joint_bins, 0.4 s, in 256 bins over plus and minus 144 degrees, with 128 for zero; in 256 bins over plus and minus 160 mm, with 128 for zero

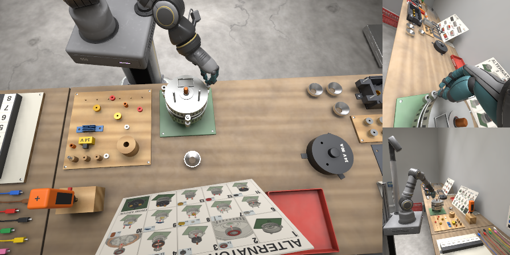R joints -26 16 38 113 -37 17 39, 288 424 155, -3 8 -100, 60 80 5, 2, tips 12 31 105, 20 48 106, 5 43 105. Torso joints 571. Base. Camera 642 403 674, -35 -2 -94, -10 100 1

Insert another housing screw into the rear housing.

127 128 126 128 126 127 130 0 128 128 128 128 128 128 128 128 128 128 128 128 128
